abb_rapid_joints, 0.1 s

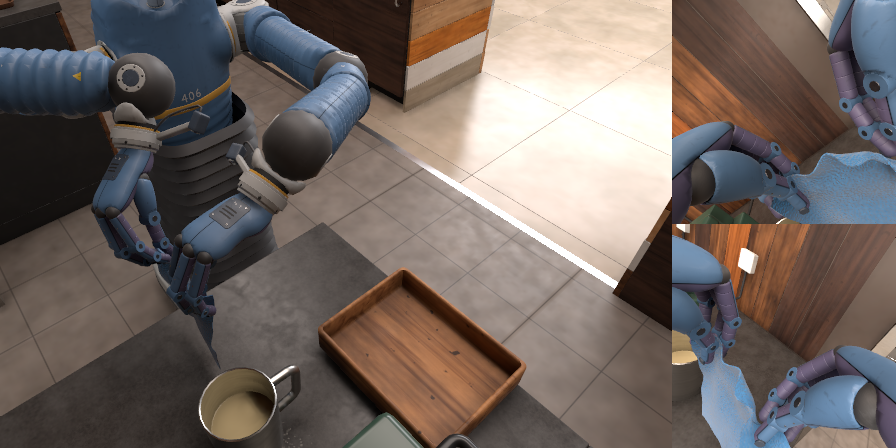R joints 149 48 -124 108 77 -95 130, 760 -356 1119, 36 4 -93, 26 -96 5, 2, tips 15 26 144, 23 43 142, 7 45 142, -10 42 138. L joints 106 -6 -66 46 111 -58 -32, 872 -357 1128, 2 -41 -91, -16 90 -40, 0, tips 15 -35 144, 25 -47 143, 6 -47 143, -10 -42 138. Torso joints 221. Camera 1292 -465 1651, -55 44 -71, 65 76 -2
T_ROB_R: MoveAbsJ [149.0,47.9,-124.0,108.0,76.9,-94.8,130.4], vmax, fine, tool0;
T_ROB_R: g_MoveTo 2.4;
T_ROB_R: Set_thumb [15.3,26.4,144.4];
T_ROB_R: Set_index [23.4,43.2,141.6];
T_ROB_R: Set_middle [6.7,44.6,142.4];
T_ROB_R: Set_ring [-10.3,42.0,137.9];
T_ROB_L: MoveAbsJ [105.9,-6.4,-66.3,46.0,110.7,-58.1,-31.9], vmax, fine, tool0;
T_ROB_L: g_MoveTo 0.0;
T_ROB_L: Set_thumb [15.5,-34.6,143.6];
T_ROB_L: Set_index [24.6,-47.1,143.5];
T_ROB_L: Set_middle [6.4,-47.1,142.9];
T_ROB_L: Set_ring [-10.2,-41.9,137.6];
Set_torso [220.8];

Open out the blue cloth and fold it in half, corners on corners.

T_ROB_R: MoveAbsJ [147.5,50.5,-122.4,109.8,73.9,-93.8,129.6], vmax, fine, tool0;
T_ROB_R: g_MoveTo 0.0;
T_ROB_R: Set_thumb [15.0,34.4,144.4];
T_ROB_R: Set_index [22.3,39.6,139.8];
T_ROB_R: Set_middle [6.0,41.3,140.9];
T_ROB_R: Set_ring [-10.3,41.8,137.8];
T_ROB_L: MoveAbsJ [107.2,-8.1,-68.1,42.2,116.1,-59.5,-41.2], vmax, fine, tool0;
T_ROB_L: Set_thumb [16.3,-50.3,141.8];
T_ROB_L: Set_index [21.3,-36.9,138.6];
T_ROB_L: Set_middle [6.0,-41.3,139.6];
T_ROB_L: Set_ring [-10.2,-42.4,137.6];
Set_torso [221.9];
